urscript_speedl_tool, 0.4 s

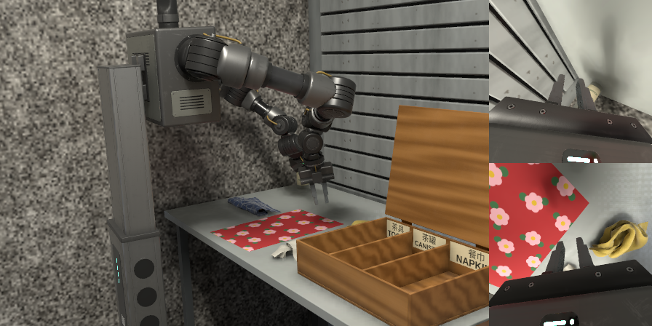R 228 529 1841, 16 98 10, 99 -15 -7, 24. L 259 518 2231, 52 63 58, -84 48 23, 24. Base. Camera 639, -1 21 98, 100 6 0

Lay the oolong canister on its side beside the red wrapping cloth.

speedl(in_tool([0.000, 0.000, 0.000, 0.00, 0.00, 0.00]), a=5) # right
rq_move(200) # right
speedl(in_tool([-0.186, 0.148, 0.065, -0.23, -0.22, 0.89]), a=5) # left
rq_move(200) # left
set_base([0.000, 0.000, 0.000])
